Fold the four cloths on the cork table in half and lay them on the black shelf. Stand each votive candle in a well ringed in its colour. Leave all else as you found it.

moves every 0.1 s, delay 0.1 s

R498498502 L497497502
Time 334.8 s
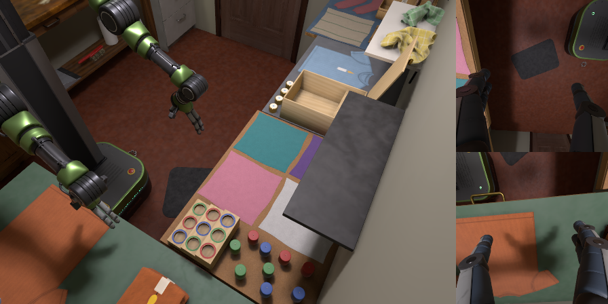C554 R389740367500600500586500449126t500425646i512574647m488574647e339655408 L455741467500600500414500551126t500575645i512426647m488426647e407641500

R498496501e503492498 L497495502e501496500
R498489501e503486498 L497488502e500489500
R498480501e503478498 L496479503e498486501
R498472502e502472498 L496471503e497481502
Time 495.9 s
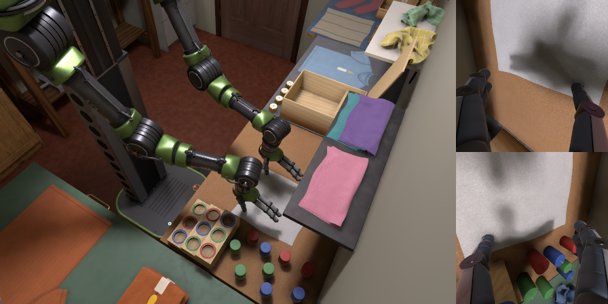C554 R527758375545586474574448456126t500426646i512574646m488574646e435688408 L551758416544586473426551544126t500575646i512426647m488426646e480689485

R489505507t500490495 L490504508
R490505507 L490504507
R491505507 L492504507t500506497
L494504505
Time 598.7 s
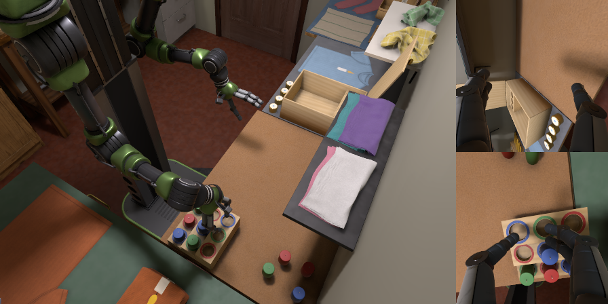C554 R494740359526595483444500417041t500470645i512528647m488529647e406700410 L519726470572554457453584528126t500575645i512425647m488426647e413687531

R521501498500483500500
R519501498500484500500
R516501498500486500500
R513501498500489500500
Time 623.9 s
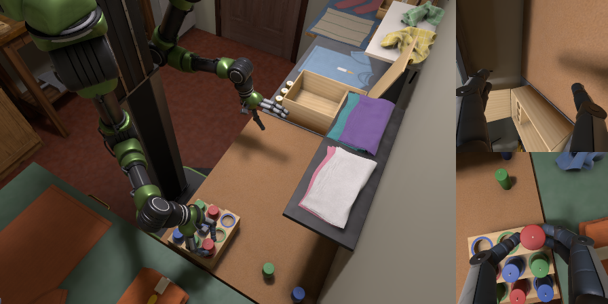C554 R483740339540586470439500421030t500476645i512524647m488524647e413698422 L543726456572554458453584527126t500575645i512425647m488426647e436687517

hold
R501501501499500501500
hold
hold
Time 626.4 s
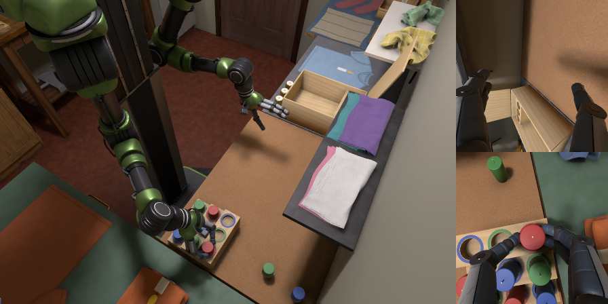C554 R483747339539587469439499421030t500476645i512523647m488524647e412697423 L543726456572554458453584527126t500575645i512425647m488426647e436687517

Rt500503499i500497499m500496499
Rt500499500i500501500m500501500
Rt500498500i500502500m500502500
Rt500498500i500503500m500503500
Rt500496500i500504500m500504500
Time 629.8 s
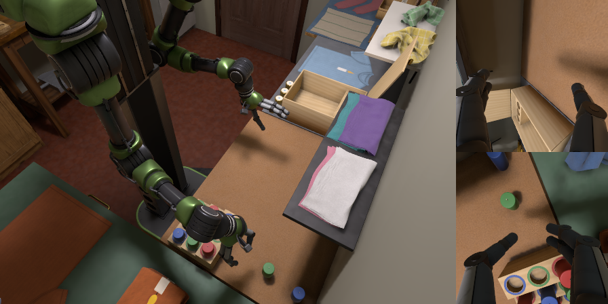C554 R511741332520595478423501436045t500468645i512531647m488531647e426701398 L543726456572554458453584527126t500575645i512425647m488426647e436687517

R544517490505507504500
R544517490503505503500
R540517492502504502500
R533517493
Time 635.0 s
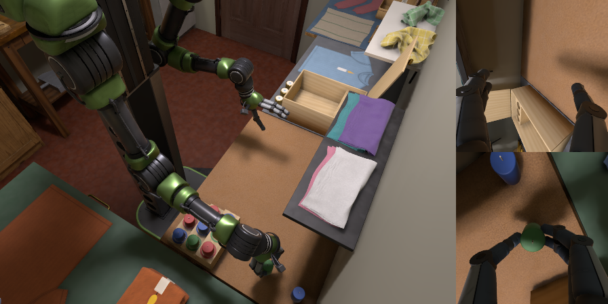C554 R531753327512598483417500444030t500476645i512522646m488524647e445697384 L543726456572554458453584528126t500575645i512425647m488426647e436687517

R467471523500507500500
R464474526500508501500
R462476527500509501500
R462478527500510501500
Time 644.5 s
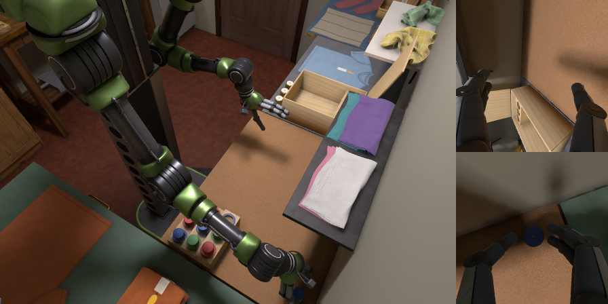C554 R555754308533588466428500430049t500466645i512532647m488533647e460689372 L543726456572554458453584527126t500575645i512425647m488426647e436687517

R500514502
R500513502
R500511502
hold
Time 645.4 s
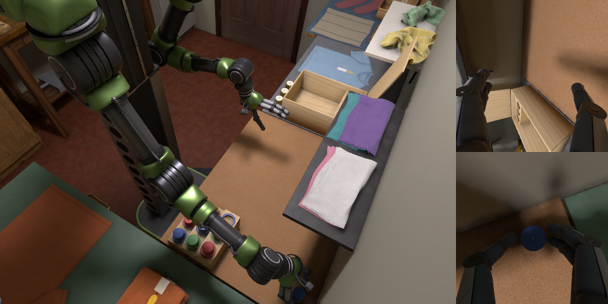C554 R555761308533588466428500430050t500466645i512533647m488533647e461687371 L543726456572554458453584528126t500575645i512425647m488426647e436687517

Rt500504500i500496500m500496500
Rt500505500i500495500m500495500
Ri500495500m500495500
Rt500505500i500495500m500495500
Rt500505500i500495500m500495500
Rt500505500i500495500m500495500
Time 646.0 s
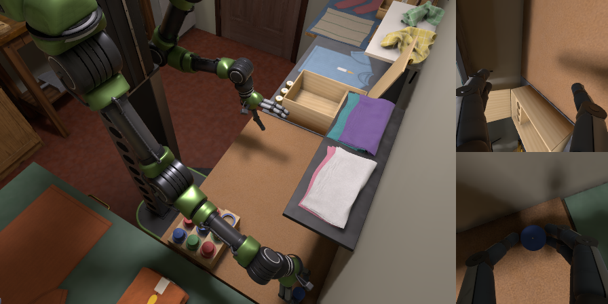C554 R555761308533588466428500430040t500471645i512528647m488528647e461687371 L543726456572554458453584528126t500575645i512425647m488426647e436687517

Rt500505500i500495500m500495500
Rt500499500i500495500m500499500
Rt500501500i500499500m500499500
Rt500505499i500497499m500496499
Rt500510497i500495498m500493498
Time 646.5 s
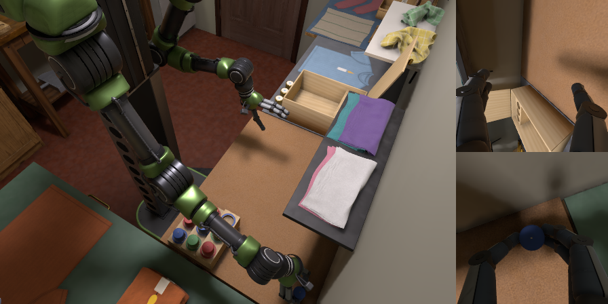C554 R555761308533588466428500430033t500473646i512523647m488525647e461687371 L543726456572554458453584528126t500575645i512425647m488426647e436687517

Rt500512496i500492497m500491497
hold
Ri500492498m500490497
hold
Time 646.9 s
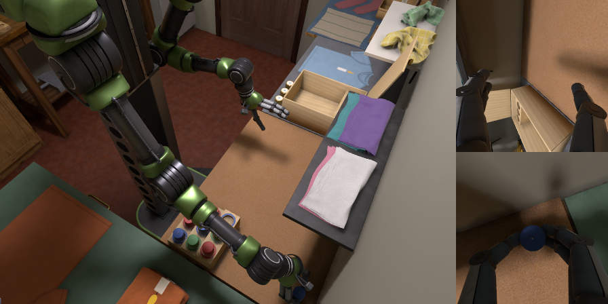C554 R555761308533588466428500430030t500476645i512523646m488524647e461687371 L543726456572554458453584528126t500575645i512425647m488426647e436687517

hold
R499494502
R498489502
R494482506
R489479510
R481479518500502500500
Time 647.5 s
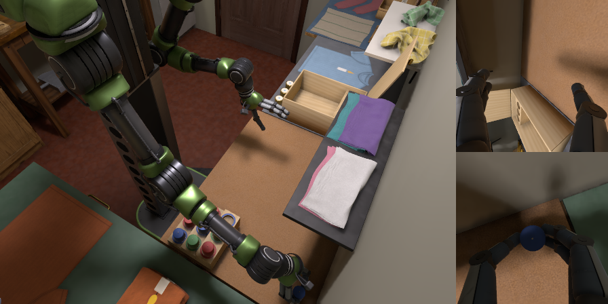C554 R554758308533588466428500430030t500476645i512523646m488524647e460688372 L543726456572554458453584528126t500575645i512425647m488426647e436687517

R474481524500503500500
R469485531500505500500
R466488535499505500500
R465490538500506500500
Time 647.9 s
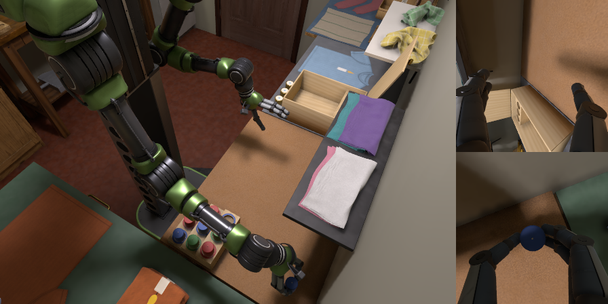C554 R547752314532588465426500432030t500476645i512523646m488524647e451694379 L543726456572554458453584528126t500575645i512425647m488426647e436687518

R465490540500506500500
R466489540500507500500
R467488540500507500500
R468487539500508501500
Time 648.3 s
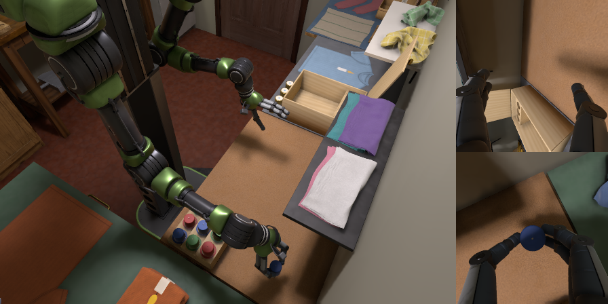C554 R535748326530588463422500438030t500476645i512523646m488524647e438699391 L543726456572554458453584527126t500575645i512425647m488426647e436687517

R468486539500508501500
R469486540500508500500
R469486540500508500500
R469485540500509500500
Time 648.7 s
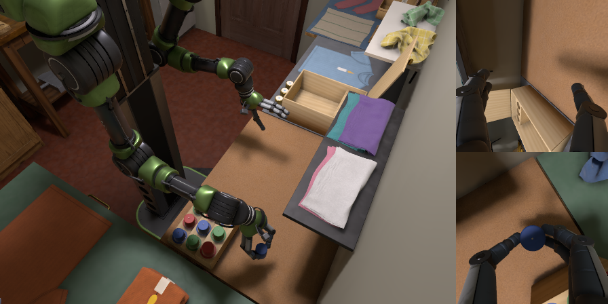C554 R525744338526588461417500445030t500476645i512523646m488524647e425701400 L543726456572554458453584528126t500575645i512425647m488426647e436687517

R469485540500510500500
R469487540500511500500
R469489539500511501500
R468492538500510501500
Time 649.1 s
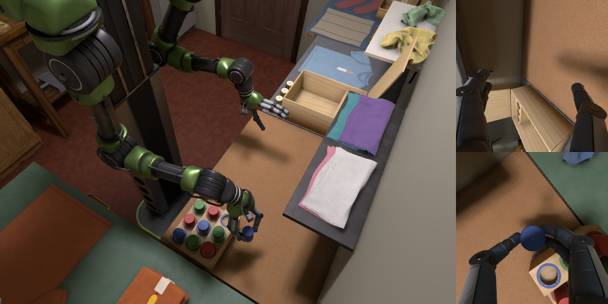C554 R514739351522588458411500454030t500476645i512523646m488524647e411700407 L543726456572554458453584527126t500575645i512425647m488426647e436687517

R468496536500508501500
R472503532500506500500
R477509527
R485513519
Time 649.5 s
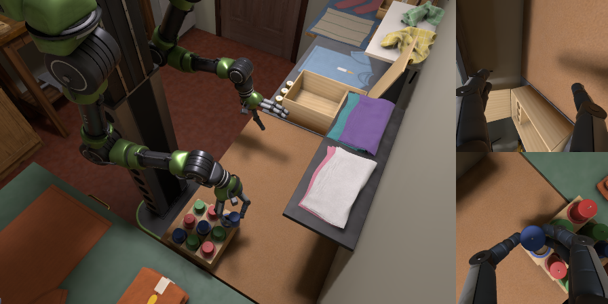C554 R504737362518588456407500463030t500476645i512523646m488524647e398697409 L543726456572554458453584527126t500575645i512425647m488426647e436687517

R492515512500500501500
R497512506
hold
hold
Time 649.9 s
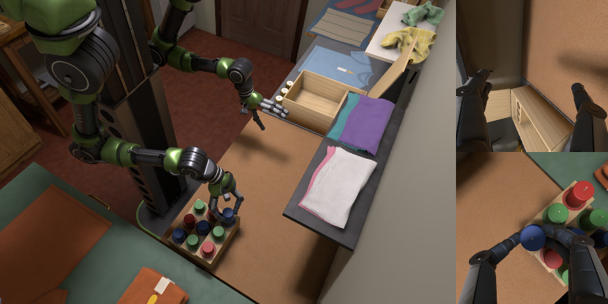C554 R499741366517588456407500464030t500476645i512523646m488524647e392695408 L543726456572554458453584527126t500575645i512425647m488426647e436687517

R501502503
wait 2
R501502503
R502504502
R502506502
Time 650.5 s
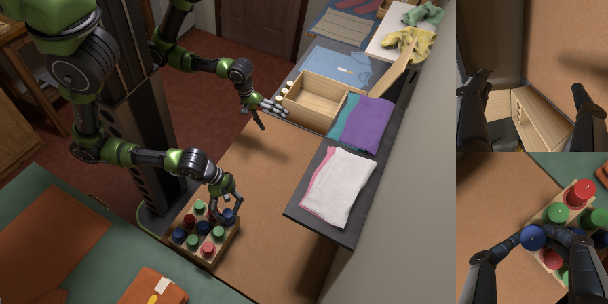C554 R499741366517588456407500464030t500476645i512523646m488524647e392695409 L543726456572554458453584527126t500575645i512425647m488426647e436687517

R502508502
R501509503
R501509503
R501508503
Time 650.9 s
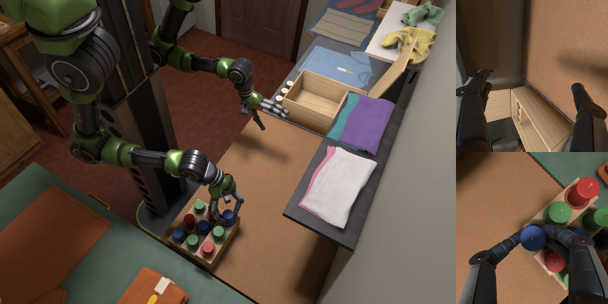C554 R500743365517588456407500464030t500476645i512523646m488524647e392695409 L543726456572554458453584527126t500575645i512425647m488426647e436687517

R501508503
R501508503
R501509504
R501507504
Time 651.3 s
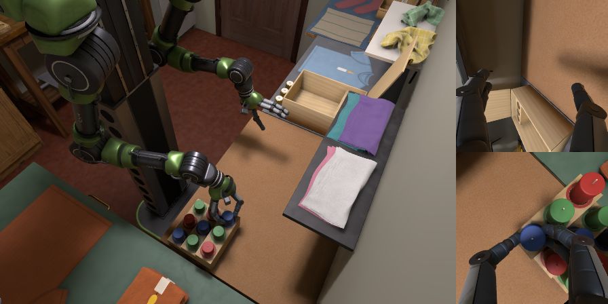C554 R499746365517588456407500464030t500476645i512523646m488524647e392695409 L543726456572554458453584527126t500575645i512425647m488426647e436687517

hold
R501503503
R501501503
hold
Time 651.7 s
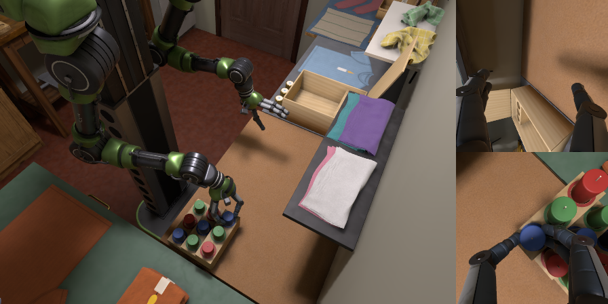C554 R500747366517588456407500464030t500476645i512523646m488524646e392695409 L543726456572554458453584527126t500575645i512425647m488426647e436687517

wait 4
Rt500508498m500492498
Rt500503499i500497499m500497499
Rt500499500i500501500m500501500
Rt500498500i500502500m500502500
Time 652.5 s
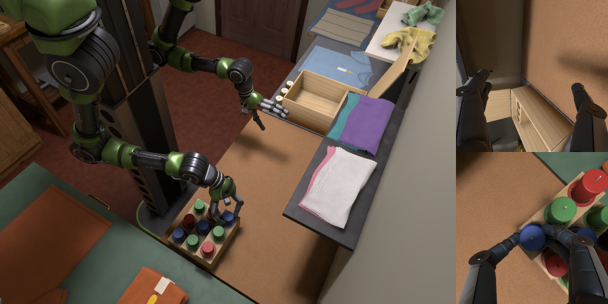C554 R500747366517588456407500464031t500475645i512523646m488524646e392695409 L543726456572554458453584527126t500575645i512425647m488426647e436687517

Rt500497500i500503500m500503500
Ri500503500m500503500
hold
Rt500499500i500503500
Rt500499500
R501496503t500499500
R501490503
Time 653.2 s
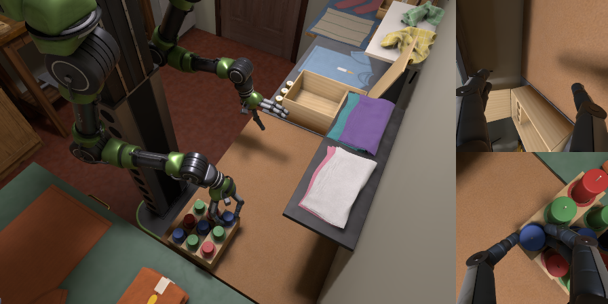C554 R500747366517588456407500464039t500472645i512528646m488528647e392695409 L543726456572554458453584527126t500575645i512425647m488426647e436687517

R501484503
R501480503t500499501
R501479503
R501480503
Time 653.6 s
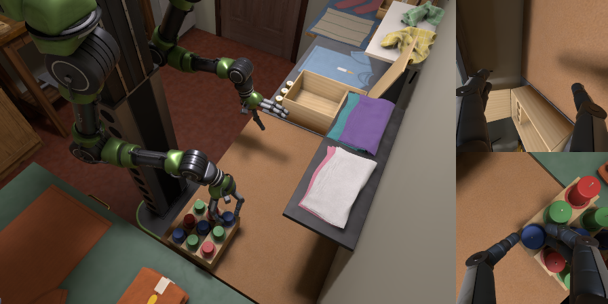C554 R499743366517588456407500464040t500471645i512529646m488528647e392695409 L543726456572554458453584527126t500575645i512425647m488426647e436687517

R501486503
hold
R501498502
hold
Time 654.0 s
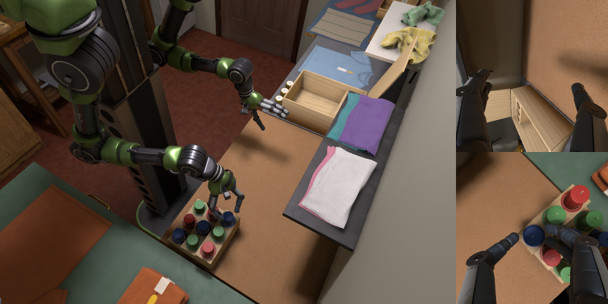C554 R499737366517588456407500464041t500470646i512529646m488528647e393695408 L543726456572554458453584527126t500575645i512425647m488426647e436687517

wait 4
R502502503
hold
hold
hold
R501493504t500498500i500502500m500502500
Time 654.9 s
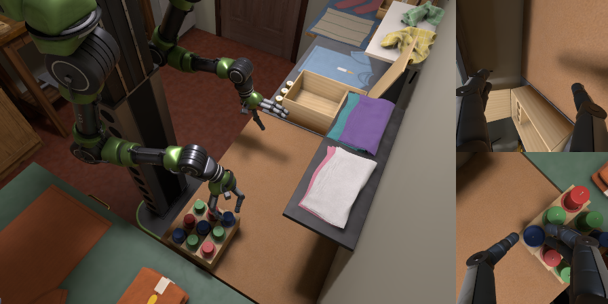C554 R500737365517588456407500464041t500470646i512529646m488528647e393695408 L543726456572554458453584527126t500575645i512425647m488426647e436687517

R501484505t500490500i500511500m500511500
R501473507t500481500i500519500m500519500
R501466509t500475500i500525500m500525500
R501464511500495500500t500473500i500528500m500528500
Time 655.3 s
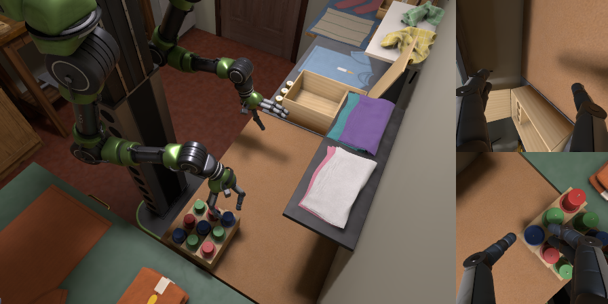C554 R500733366517588456407500464057t500462646i512537647m488537647e393695408 L543726456572554458453584527126t500575645i512425647m488426647e436687517

R501465513500490500500t500474500i500528500m500528500
R500467515500486501500t500481499i500517500m500517500
R500470517500485501500t500488499i500511499m500511499
R501473519500485501500i500505499m500505499
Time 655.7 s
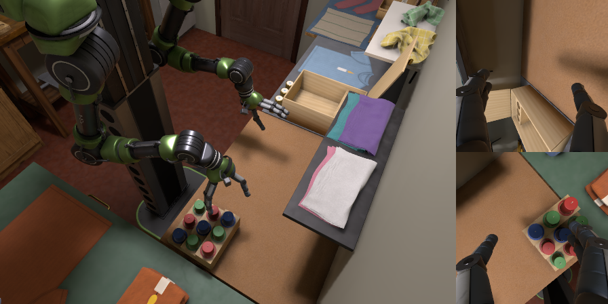C554 R500721369521588458410500456121t500431646i512569647m488569647e394695407 L543726456572554458453584527126t500575645i512425647m488426647e436687517

R501477520500485500500
R501482519500487500500t500499500m500502500
R501488516500489500500
R501493511
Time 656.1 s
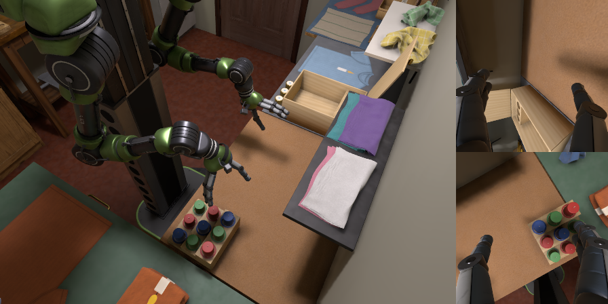C554 R500713375528588462419500442126t500425646i512574646m488574646e394696407 L543726456572554458453584527126t500575645i512425647m488426647e436687517

hold
R501500504500499501500
hold
hold
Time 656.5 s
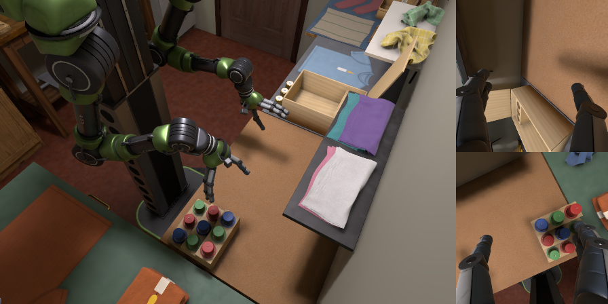C554 R500711377530588463422500437126t500425645i512574646m488574647e394696407 L543726456572554458453584527126t500575645i512425647m488426647e436687517

hold
hold
hold
hold
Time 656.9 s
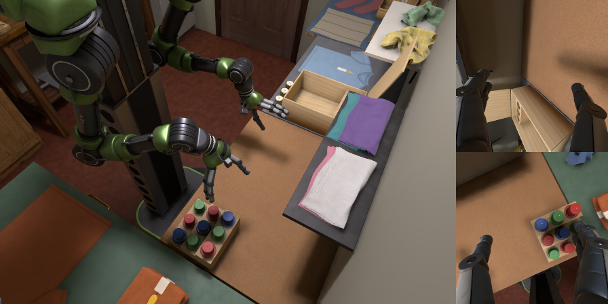C554 R500711377530588463422500437126t500425645i512574646m488574647e394696407 L543726456572554458453584527126t500575645i512425647m488426647e436687517

hold
hold
hold
hold
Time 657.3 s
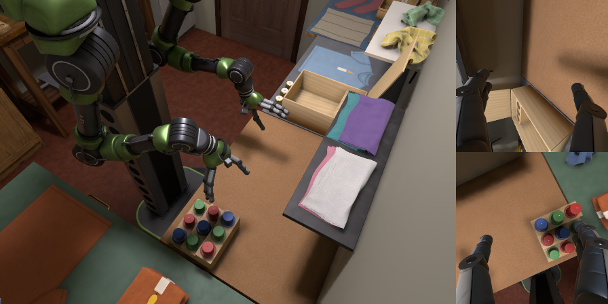C554 R499711377530588463422500437126t500425645i512574646m488574647e394696407 L543726456572554458453584527126t500575645i512425647m488426647e436687517

done
